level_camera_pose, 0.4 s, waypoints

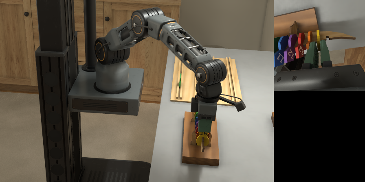R 228 736 1195, 0 100 0, -12 0 -99, 9. Base. Camera 888, 1 46 89, 100 -2 0
R557684549500600500488500401009 B500500500

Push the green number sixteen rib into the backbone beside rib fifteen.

R557671560500600500476500403010
